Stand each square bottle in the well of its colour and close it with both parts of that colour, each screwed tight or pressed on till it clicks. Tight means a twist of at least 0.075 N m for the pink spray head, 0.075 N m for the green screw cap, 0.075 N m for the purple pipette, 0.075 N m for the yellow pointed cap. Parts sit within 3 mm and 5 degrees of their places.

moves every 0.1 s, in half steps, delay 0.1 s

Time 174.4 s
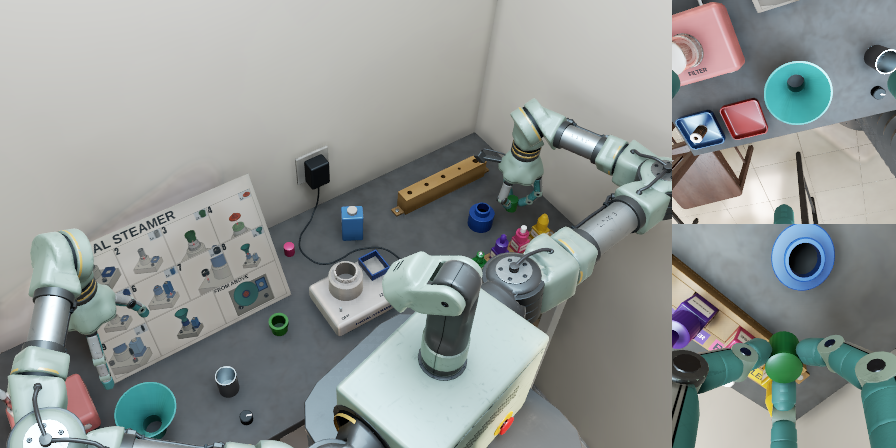C551 R591811517500600501558499581021t500482646i516509646m484509646e644748468 L396774410500600500570500571142t500582647i571459647m429459647e404727341

R420466379498376500500e493494507
R426490388498380500500e488496516
R436512403498388500500e483500523
R452534429498416500500
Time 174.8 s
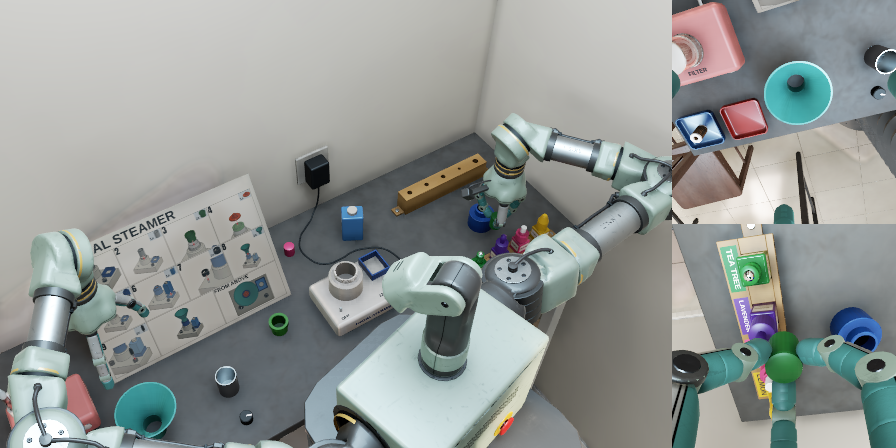C551 R579807498500600501494499600021t500482646i516509646m484509646e643747469 L396774410500600500570500571142t500582647i571459647m429459647e404727341

R470546454498446500500t500506497i492496496m506496497
R486538476500474500500
R496522488500488500500
Rt500506498
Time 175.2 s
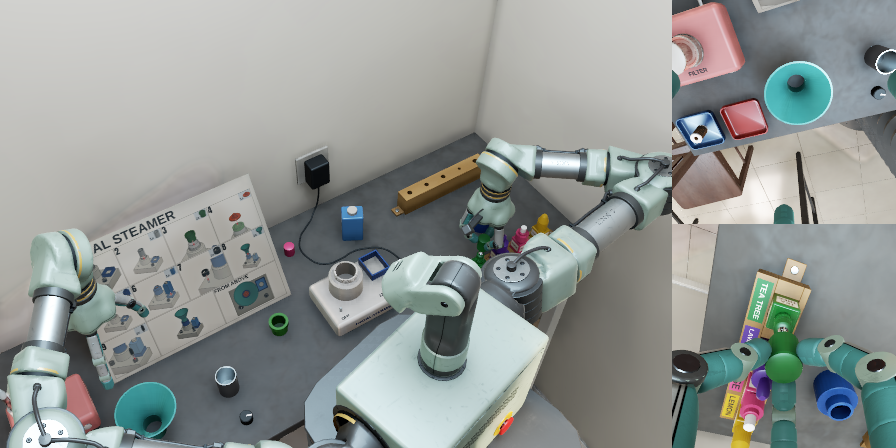C551 R574813491500600500464500593021t500482646i516509646m483509646e642748471 L395774410500600500570500571142t500582647i571459647m429459647e404727341

hold
hold
hold
R500506498
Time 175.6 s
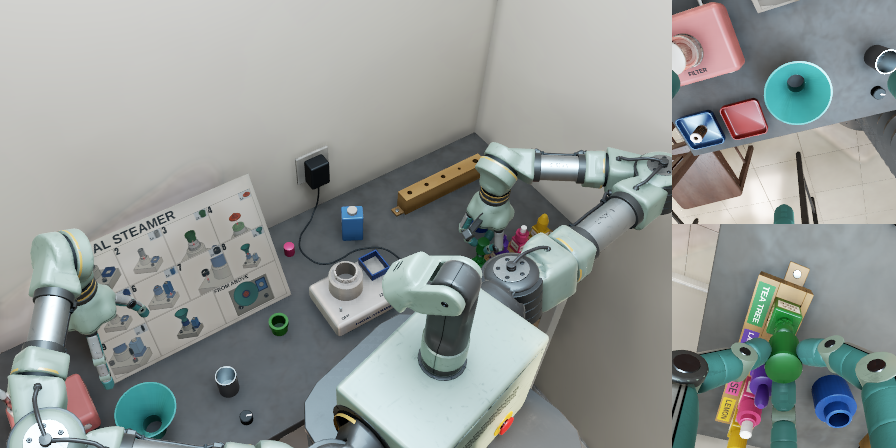C551 R574814491500600500463500593021t500481646i516510646m483509646e642748471 L396774410500600500570500571142t500582647i571459647m429459647e404727341

R500514498
R500522498
R500526498
R500524498
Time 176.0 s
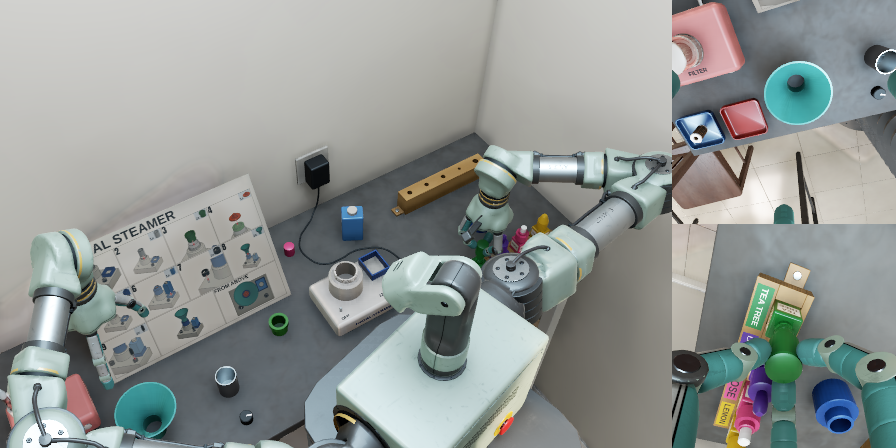C551 R574817491500600500463500593021t500481646i516510646m483509646e641748472 L396774410500600500570500571142t500582647i571459647m429459647e404727341

R502522498
R502518498
R502518498
hold
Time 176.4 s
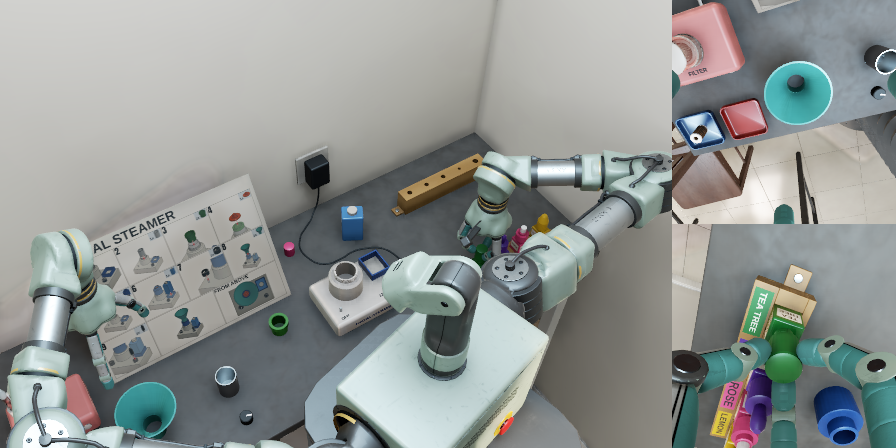C551 R574821491500600500463500593021t500481646i516510646m483509646e641748472 L396774410500600500570500571142t500582647i571459647m429459647e404727341

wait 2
Rt500507497i492494496m508495496
Rt500508497i490494496m509494496
Rt500509496i489493495m510494495
R500500498500514500500
R500500498500538500500
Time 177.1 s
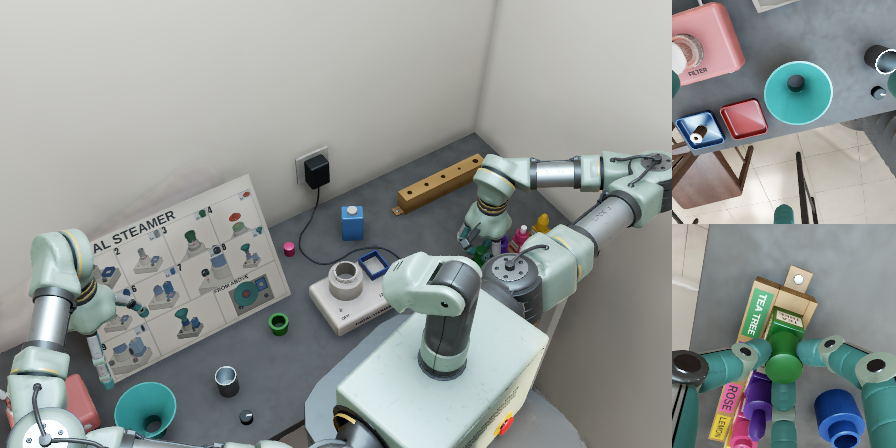C551 R574821491500600500463500593021t500482646i515509646m483509646e641748473 L396774410500600500570500571142t500582647i571459647m429459647e404727341

R500500498500572502500
R502500498500606502500e502510500
R502500498500630502500
R502500498500644500500
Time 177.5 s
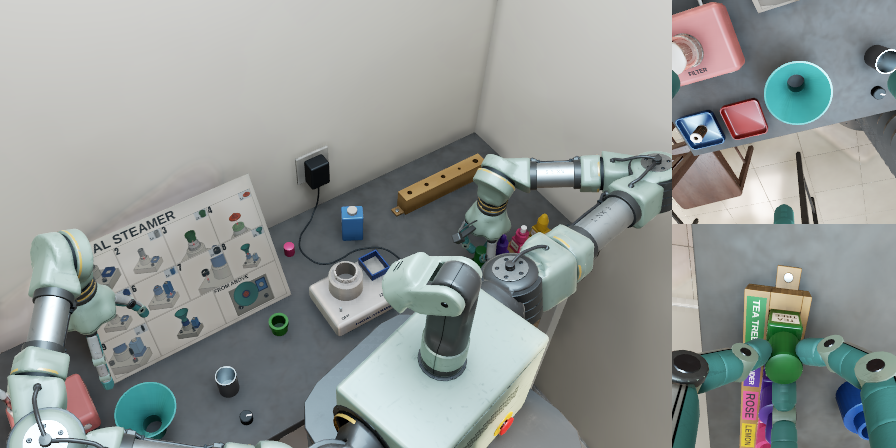C551 R574821491499600500501500600021t500482646i516509646m484510646e641749472 L396774410500600500570500571142t500582647i571459647m429459647e404727341

R502500498500648500500e499514504
R500500498500650500500
R500500498500650500500
R502500498500652500500
